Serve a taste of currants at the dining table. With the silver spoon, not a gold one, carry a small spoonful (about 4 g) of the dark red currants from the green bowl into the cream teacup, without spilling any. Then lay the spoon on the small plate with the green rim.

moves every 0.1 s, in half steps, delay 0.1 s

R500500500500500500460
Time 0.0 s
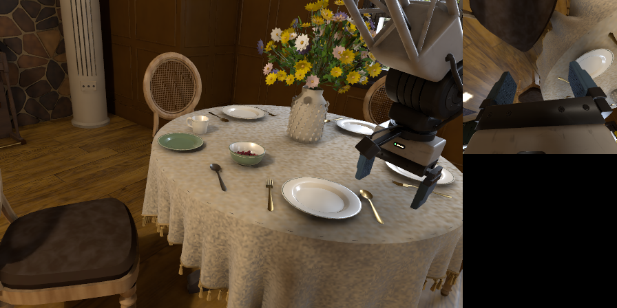C524 R579570376501600509435493576094e466433306

R498500504500496500460
R495502507498488502460
R488504517495474505500
R480508528491458507500
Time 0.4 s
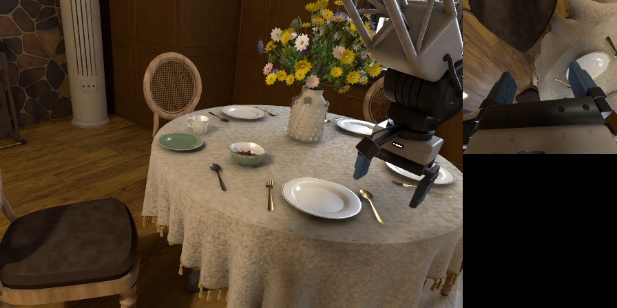C524 R578571377499600508430494572087e467433306

R473512539489442507460
R467516550485430506468
R466516558483422506500
R466518560481418504500
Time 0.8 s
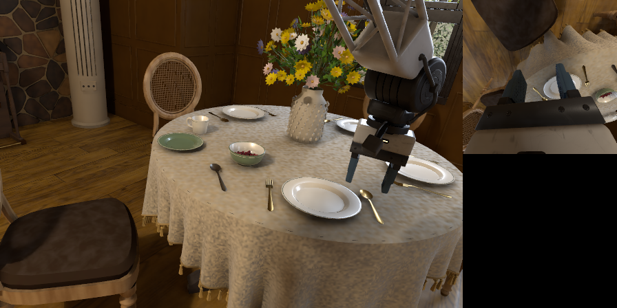C524 R571574388493600494404495527040e471435314

R464522562482418502500
R463522566484418498500
R465524568486418496500
R463524570487418494500
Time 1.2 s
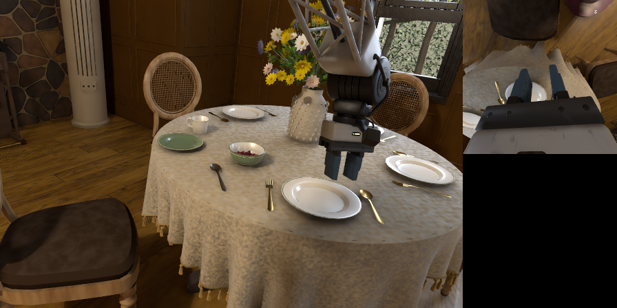C524 R564578400501598481404496473033e473437321

R461526572487418492500
R461530572489418491500
R460532574493418489500
R458534575495418489500
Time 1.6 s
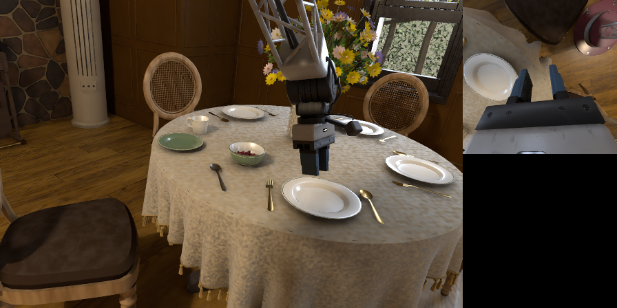C524 R556584415520596478437496423033e471438329

R456534575498418488500
R454538575500418488500
R452538576502416488500
R448540578503416490500
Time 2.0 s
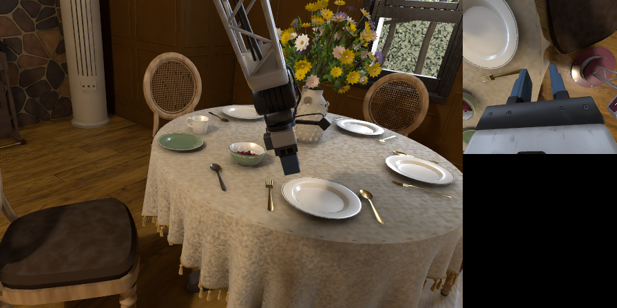C524 R545593434539592497502497400033e467441336

R445542580505416493500
R443544579505416495500
R446540574504424497500
R451534564506432497500
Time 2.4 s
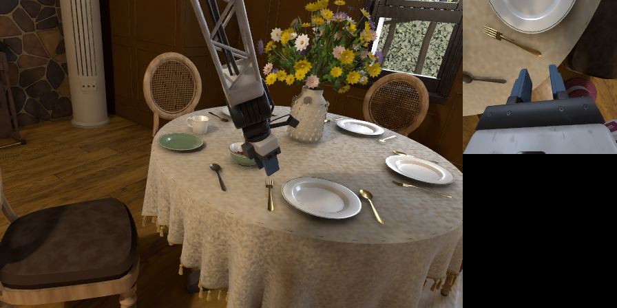C524 R534601449538590520553497415033e466443341

R454532557506440499500
R464526544504454501500
R478518529504470501500
R485512520502478500500
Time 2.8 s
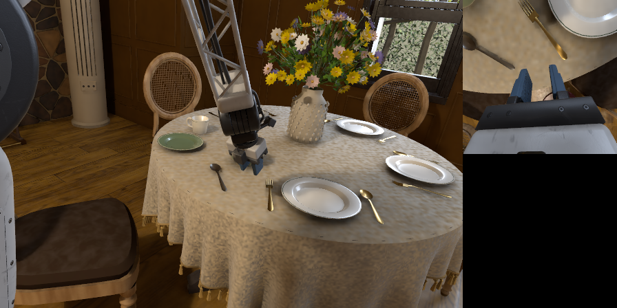C524 R525607461527589537583498444033e468444350

R486512518502480500500
R486512518502480500500
R484512518502480500500
R484512518502480500500
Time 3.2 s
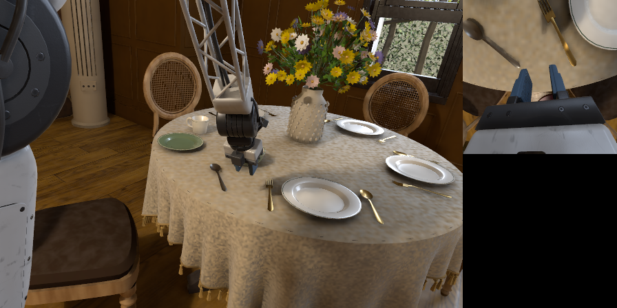C524 R522610465521589541591499458033e470444355

R486512518500480500500
R483514520500478500500
R479514523502476500500
R479514525502474500500
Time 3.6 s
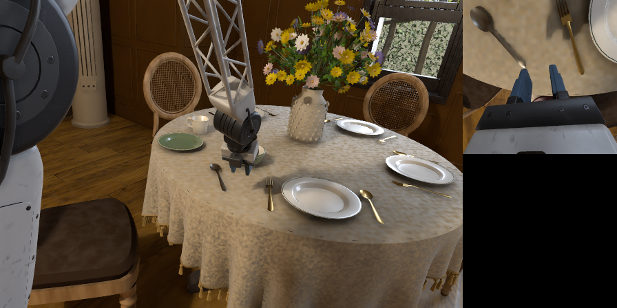C524 R518613469514588545596499473033e471447357

R477514525502474500500
R477514523502474500500
R479514523502472500500
R476518527500470502500
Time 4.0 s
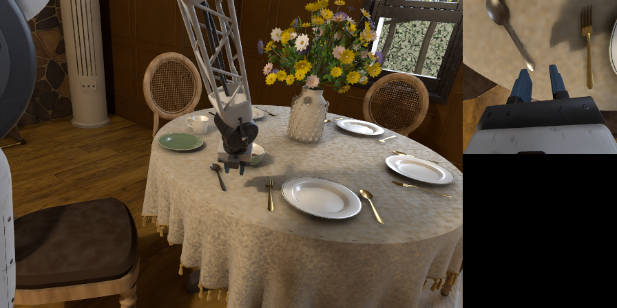C524 R513616474505588547600499492033e470453357

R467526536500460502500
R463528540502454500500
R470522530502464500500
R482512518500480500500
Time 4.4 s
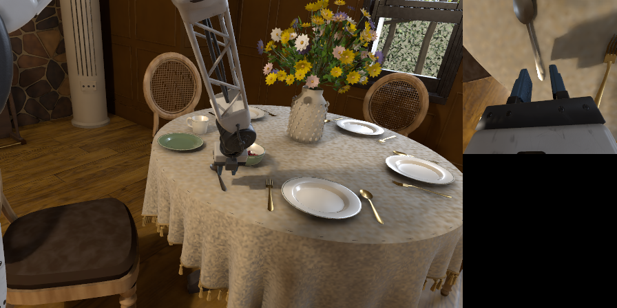C524 R506621482490588547598500521033e470461362

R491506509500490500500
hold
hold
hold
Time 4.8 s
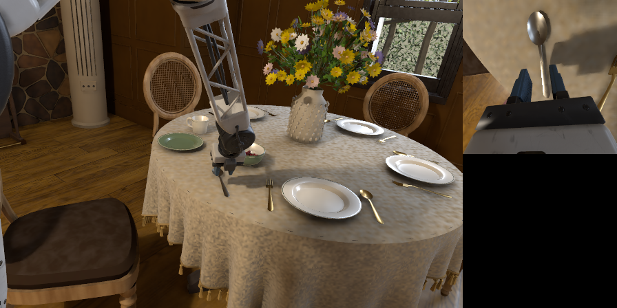C524 R505622483488588546597500525033e471462363

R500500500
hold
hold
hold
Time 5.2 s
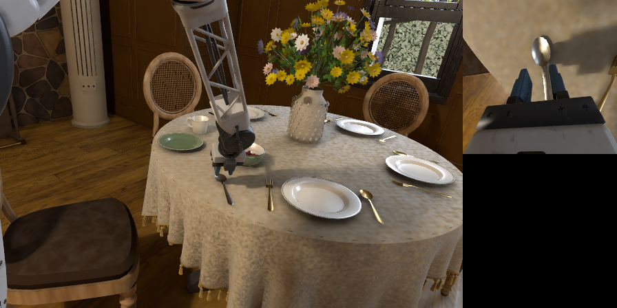C524 R505622483488588546597500525033e471462363

R503504492
R506510483
R512520471498502500500
R515530466
R512538469498502500500e513510508
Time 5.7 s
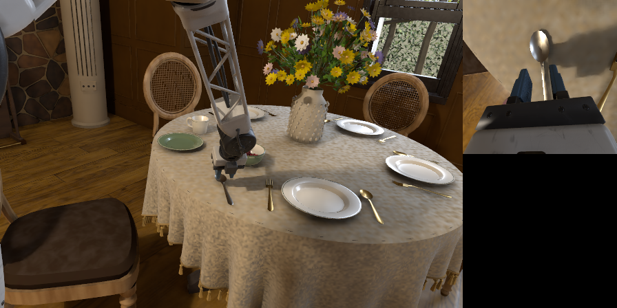C524 R507624479489588546597500524033e471462362

R508538481498502500500e512512514
R503532492
R502522500
R500516502
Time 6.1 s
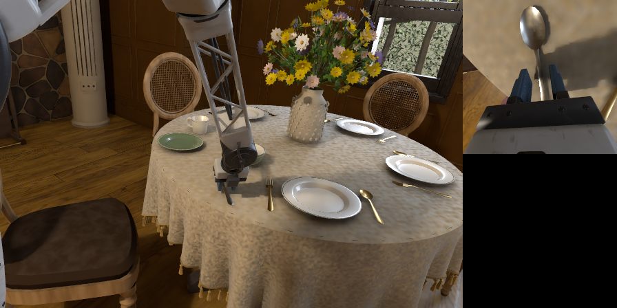C524 R508632475489589545597500523033e474466364

R500512502
R500506502
hold
hold
R500506502500500500466
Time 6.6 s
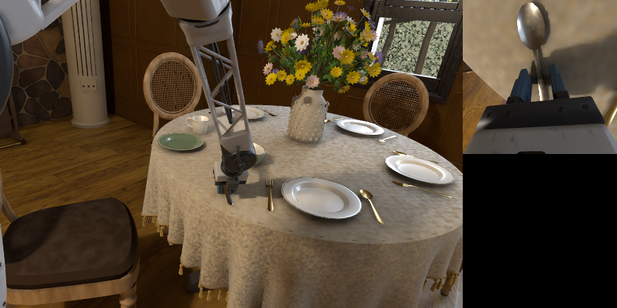C524 R509634475489589545597500523034e474467364

hold
hold
hold
hold
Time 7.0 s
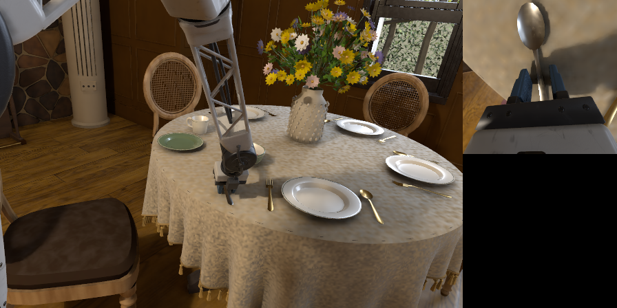C524 R509634475489589545597500523018e474466365

hold
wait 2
R498500500
R498488500
R500468502
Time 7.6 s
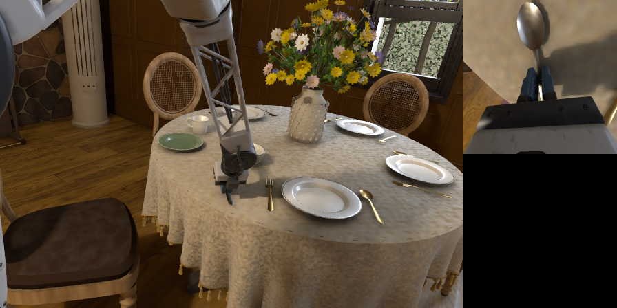C524 R508634475489589545597500523010e474466364

R503446506498502500500
R508434515492504499500
R517424526484508496500
R524422535478512495500
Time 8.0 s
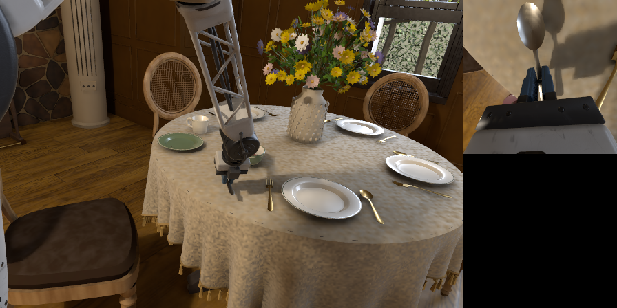C524 R510622477491590542598500521010e472457363

R529426544474514497500
R530438548472514496500
R532452552470512496500
R533464555466512496500
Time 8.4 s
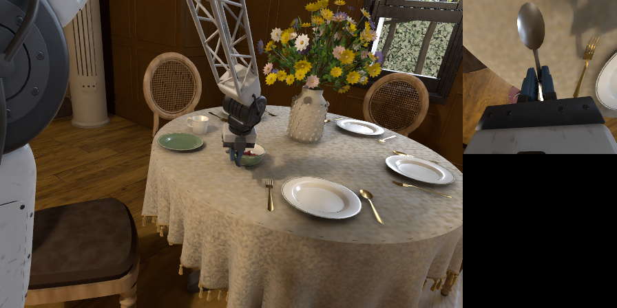C524 R515608485496596527599500513010e472454366

R533472557464512495500
R533476559464512497500
R531482558464510499500
R527486554468508500500
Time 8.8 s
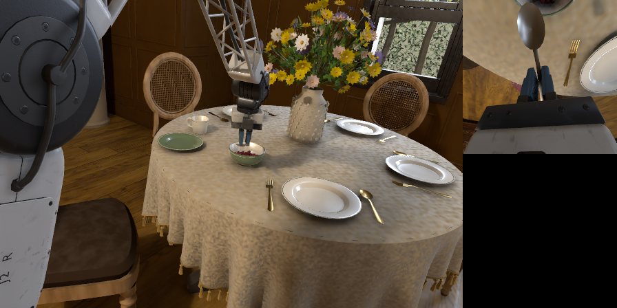C524 R523601499500600498600500503010e476462383

R521494541476506499500
R513498526486504498500
R504500513492502499500
hold
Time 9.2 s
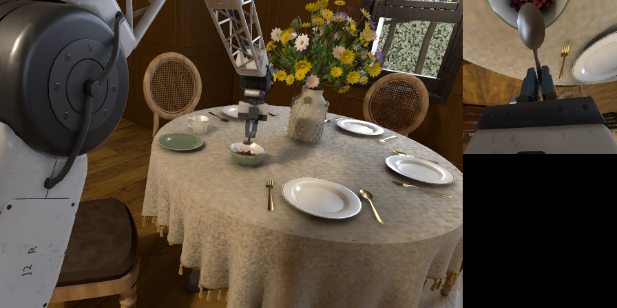C524 R527600507500598483600500499010e479468391

hold
R500500500
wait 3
R502506502494500501500
R503514506488500500500
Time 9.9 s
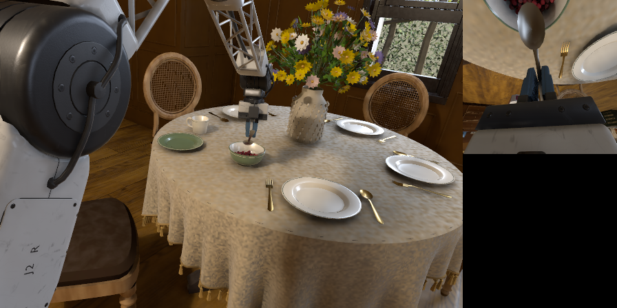C524 R526600507500598481600500499010e479469392

R503528510480500499500
R502536512476500501500
R501538510482500502500
R501530506
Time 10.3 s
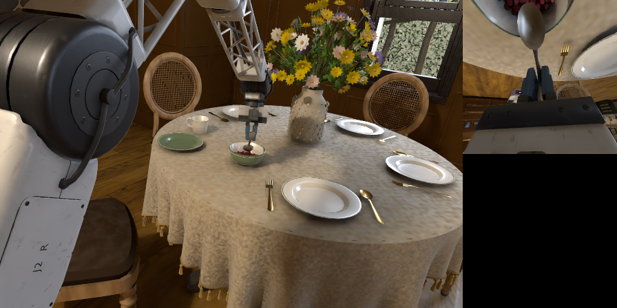C524 R527605509499595469600500499010e481475399

R501524506498500500500
R501520508
R498518512
R500516512504500499500
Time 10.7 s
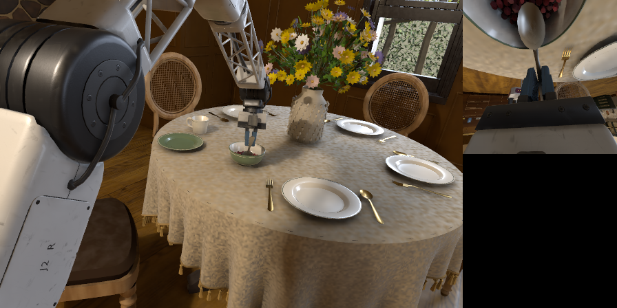C524 R527610510499594465600500499010e482480404

R501516510514500500500
R501516508522500501500
R501516508524500499500
R499516508522500499500
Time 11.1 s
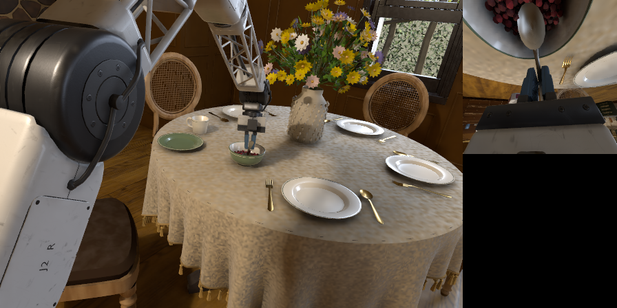C524 R527614513499597476600500499010e482479402

R499512510520500499500
R500512512518500500500
R500510514518500500500
R500510514518500500500
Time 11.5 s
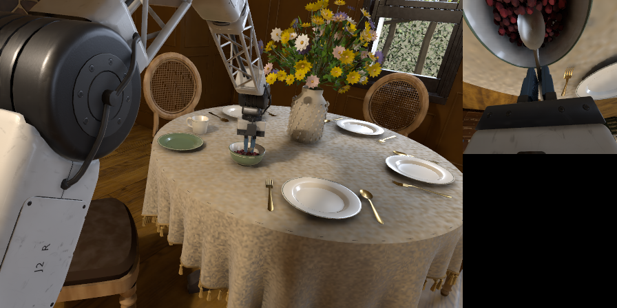C524 R527617515500600490600500499010e482478400

R500508514518500500500
R501506510520500499500
R499502506524500499500
R500500500530500500500
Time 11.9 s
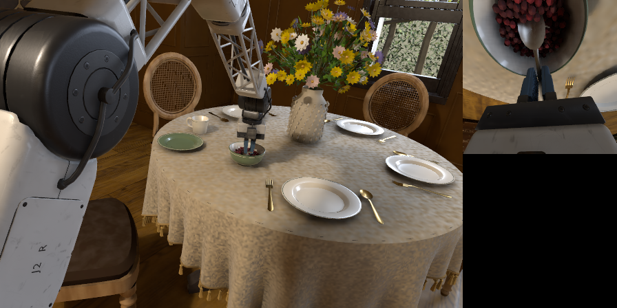C524 R527619518500600502600500499010e482477398

R501498496534500500500
R499496492536500499500
R500496488538500499500
R500494488538500501500
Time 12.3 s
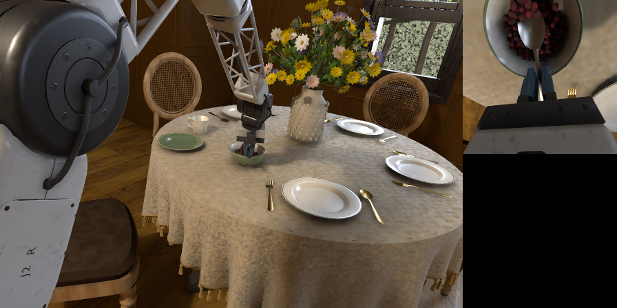C524 R527618517501595530600500499010e481470389

R502492486530500500500
R500482486522500499500
R500464488516500500500
R501452490
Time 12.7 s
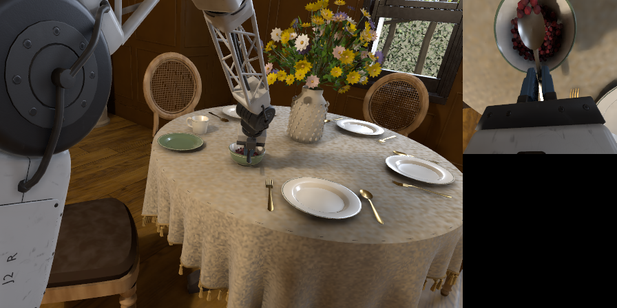C524 R527616514501588547600500499010e480468384

R501456494504500501500
R500468498
R500486500
R500496500
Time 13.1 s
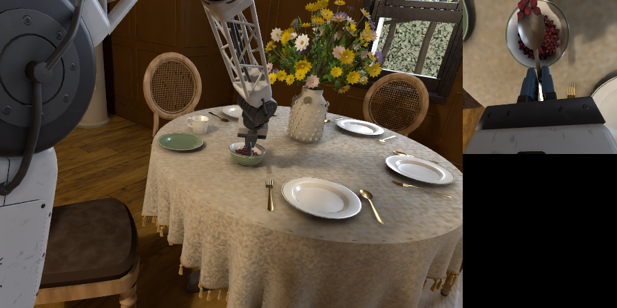C524 R527608513501586551600500498010e479464378

hold
hold
hold
hold
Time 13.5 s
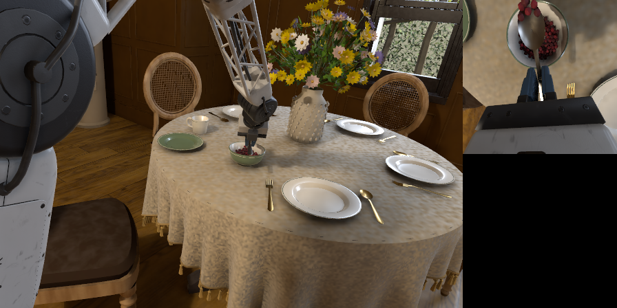C524 R527607513501586551600500498010e479464378

hold
hold
R497500506
R493500511
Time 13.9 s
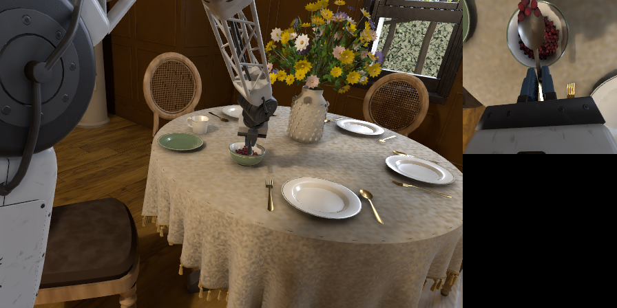C524 R527607513501586551600500498010e479464378

R483500522
R476502531500498500500
R468504544
R461504553500498500500
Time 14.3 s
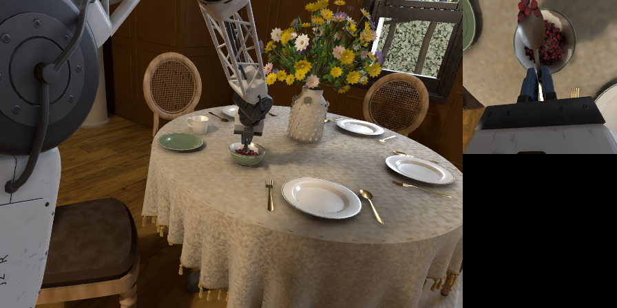C524 R522608520500586551600500499010e477466382

R456504563500496500500
R451504568
R449506568500496500500
R451506568
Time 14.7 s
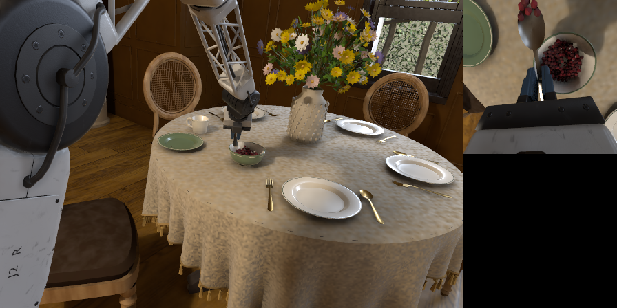C524 R512609534499586551600500502010e474470391

R451506570500498500500
R449506570500496500500
R449508568
R451504570502496500500
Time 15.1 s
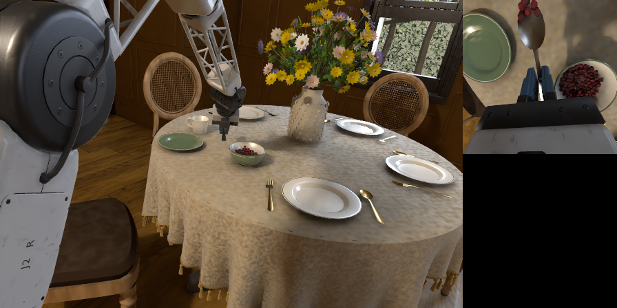C524 R503610547498587550600500504010e471475398

R451506570
R451508568500498500500
R449506570500496500500
R451506568
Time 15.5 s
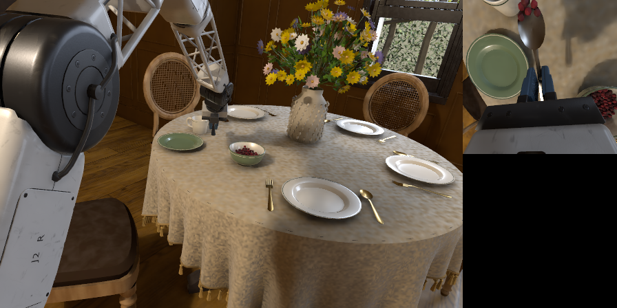C524 R490612564497587550600500506010e465484410

R453508565500498500500
R458506559502498500500
R466504548502498500500
R471506537500498500500
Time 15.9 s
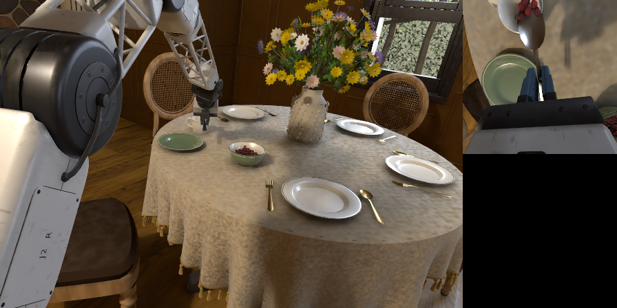C524 R482613576496586550600500508010e462490417

R483502526500498500500
R490502515
hold
hold
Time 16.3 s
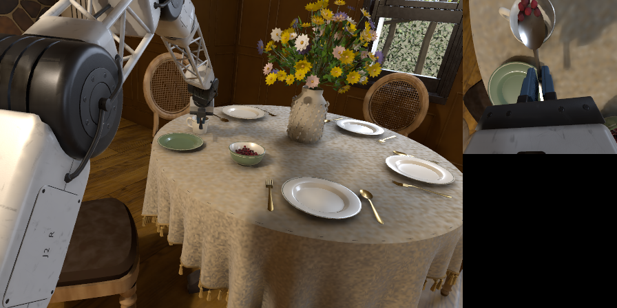C524 R479614581495587550600500509010e460494421

hold
R500498500494500499500
R500496500486500498500
R498494500478500497500
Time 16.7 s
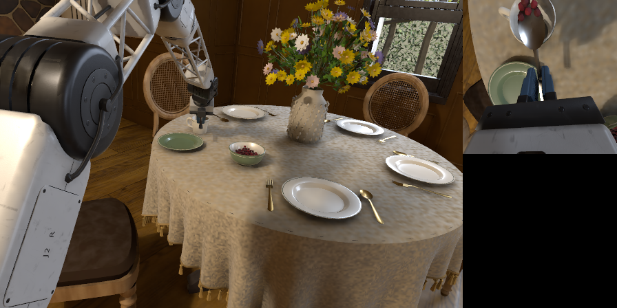C524 R479613581496588547600500509010e460494421

R498494500472500498500
R500488502468500498500
R500488502466500498500
R499486504468500496500
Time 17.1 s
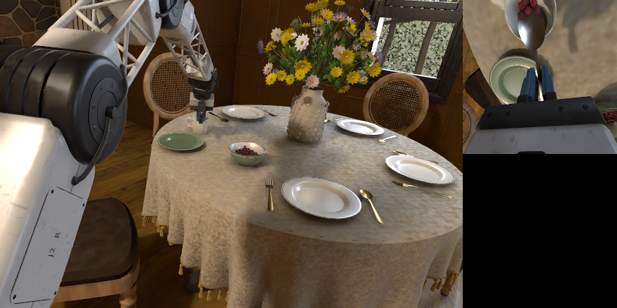C524 R478611581497597525600500509010e460500427

R499486504468500496500
R499484508468500498500
R501486510470500498500
R501490508476500497500
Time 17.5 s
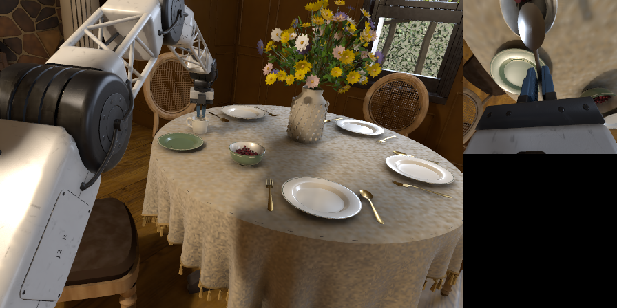C524 R478608582499600504600500509010e459506432

R499494506482500498500
R499494504490500499500
hold
hold
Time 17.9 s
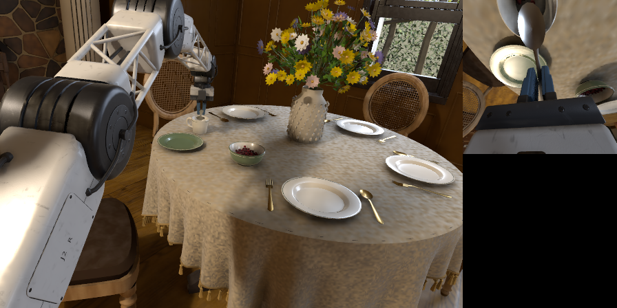C524 R478607583501600493600500509010e459514437

hold
hold
R500492498504500501500
R501482494508500501500
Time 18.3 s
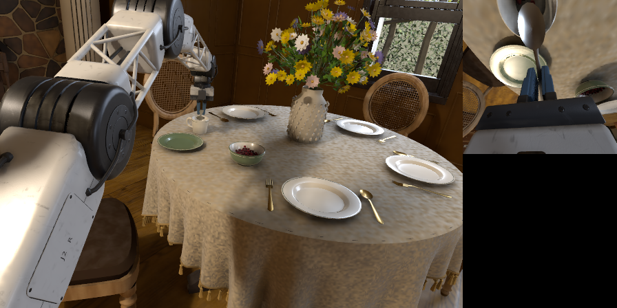C524 R478607583501600494600500509010e459513437

R503468490516500502500
R502466488520500503500
R500474486522500503500
R496492483520500503500
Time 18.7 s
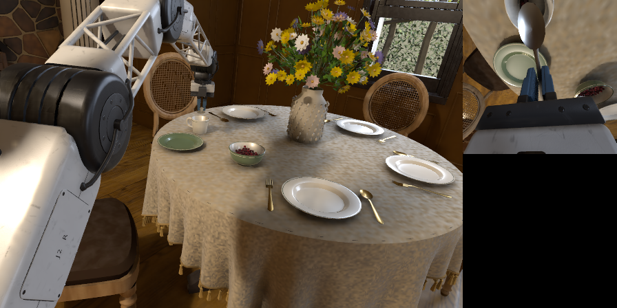C524 R478601581499600505600500509010e459505431

R485508474520498501500
R471516460522498501500
R455522442524496503500
R446526431524494503500
